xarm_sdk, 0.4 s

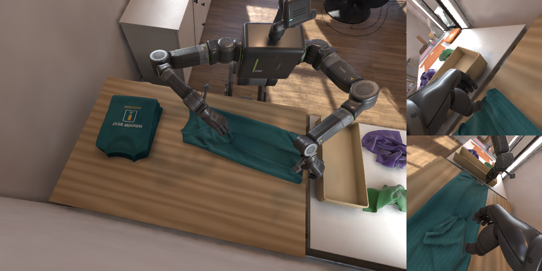R 403 -257 145, -3 1 -100, 35 94 0, 60, tips 15 9 124, 21 84 126, 4 84 126, -13 84 121, -27 87 109. L 604 188 58, 0 0 -100, -53 -85 0, 30, tips 15 -24 124, 21 -69 125, 4 -69 125, -13 -70 122, -27 -72 109. Base. Camera 861 -297 1070, -40 -2 -92, -3 100 -1
right.set_servo_cartesian([403.2, -257.0, 145.2, -180.0, -1.5, 159.5])
right.set_gripper_position(530)
right.move_thumb(15.2, 9.2, 124.4)
right.move_index(20.9, 84.0, 125.5)
right.move_middle(4.0, 84.0, 125.5)
right.move_ring(-12.5, 84.3, 121.3)
right.move_little(-27.3, 86.7, 109.4)
left.set_servo_cartesian([604.0, 187.5, 58.1, -179.9, -0.2, -32.0])
left.set_gripper_position(265)
left.move_thumb(15.1, -24.3, 124.4)
left.move_index(21.0, -69.2, 125.1)
left.move_middle(4.2, -69.3, 125.1)
left.move_ring(-12.6, -69.6, 121.7)
left.move_little(-27.3, -71.9, 108.8)
base.move(0.0, 0.0, 0.0)

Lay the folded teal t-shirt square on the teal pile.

right.set_servo_cartesian([403.1, -257.0, 145.3, -180.0, -1.5, 159.4])
right.move_thumb(15.3, 9.8, 124.3)
right.move_index(20.9, 84.5, 125.5)
right.move_middle(4.0, 84.1, 125.6)
right.move_ring(-12.5, 84.5, 121.3)
right.move_little(-27.1, 86.7, 109.4)
left.set_servo_cartesian([591.1, 180.9, 79.6, -179.9, -0.2, -32.0])
left.set_gripper_position(263)
left.move_thumb(14.9, -24.5, 124.4)
left.move_index(21.0, -69.0, 125.1)
left.move_middle(4.1, -70.1, 124.7)
left.move_ring(-12.7, -69.9, 121.1)
left.move_little(-27.3, -72.0, 108.8)
base.move(-0.1, 0.0, 0.0)
